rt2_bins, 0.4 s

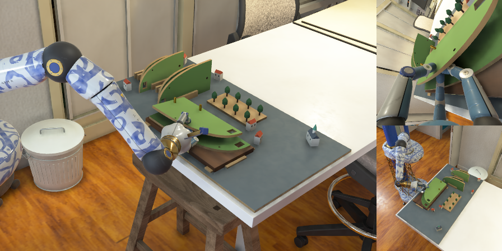R 611 -301 60, 82 53 -22, -18 -12 -98, 8, tips 0 -15 146, 7 7 145, -8 7 145. Base. Camera -175 -1209 864, 55 63 -55, 77 -64 4

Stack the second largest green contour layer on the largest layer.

0 118 122 125 107 159 126 201 128 121 129 141 132 130 118 132 130 128 128 128
